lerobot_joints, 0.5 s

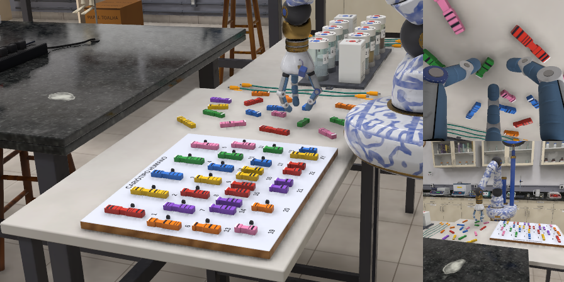R joints -17 26 -37 130 30 32 -39, 390 -95 918, 0 0 -100, 100 -8 0, 41, tips 0 -29 147, 25 14 147, -25 14 147. Torso joints 578. Base. Camera -128 1631 1506, 38 -85 -35, -92 -39 -5
{"j1.pos": -16.6, "j2.pos": 26.4, "j3.pos": -36.9, "j4.pos": 130.1, "j5.pos": 30.0, "j6.pos": 31.7, "j7.pos": -38.9, "grip.pos": 29, "thumb_x.pos": 0.0, "thumb_y.pos": -28.6, "thumb_z.pos": 146.9, "index_x.pos": 24.9, "index_y.pos": 14.5, "index_z.pos": 146.9, "middle_x.pos": -24.6, "middle_y.pos": 14.2, "middle_z.pos": 146.5, "t1.pos": 578.3, "forward.pos": 0.0, "left.pos": 0.0, "turn_left.pos": 0.0}

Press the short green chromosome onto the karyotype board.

{"j1.pos": -8.9, "j2.pos": 30.9, "j3.pos": -35.4, "j4.pos": 127.9, "j5.pos": 34.2, "j6.pos": 30.3, "j7.pos": -40.8, "grip.pos": 29, "thumb_x.pos": 0.0, "thumb_y.pos": -28.0, "thumb_z.pos": 146.5, "index_x.pos": 25.0, "index_y.pos": 14.5, "index_z.pos": 146.8, "middle_x.pos": -25.5, "middle_y.pos": 14.0, "middle_z.pos": 146.6, "t1.pos": 578.3, "forward.pos": -0.1, "left.pos": -0.1, "turn_left.pos": 0.0}
